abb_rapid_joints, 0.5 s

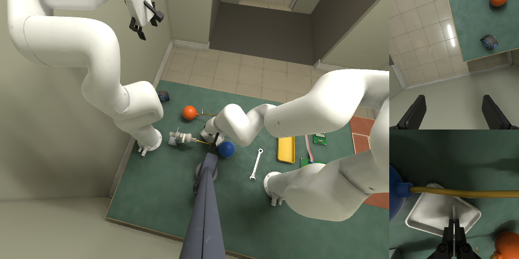R joints 58 4 10 155 -1 8 -117, 200 38 40, 7 20 -98, -12 97 20, 2. L joints -42 -10 21 117 8 71 -123, 477 463 289, 5 -7 -100, -99 14 -6, 89. Camera -106 20 783, 36 13 -92, 34 -94 0
T_ROB_R: MoveAbsJ [58.4,3.8,10.4,155.5,-0.8,8.4,-117.2], vmax, fine, tool0;
T_ROB_R: g_MoveTo 2.1;
T_ROB_L: MoveAbsJ [-42.2,-9.6,20.7,116.9,8.3,71.1,-122.5], vmax, fine, tool0;
T_ROB_L: g_MoveTo 89.0;

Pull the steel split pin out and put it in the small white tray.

T_ROB_R: MoveAbsJ [59.3,5.2,9.0,155.4,-4.4,6.7,-114.3], vmax, fine, tool0;
T_ROB_R: g_MoveTo 0.0;
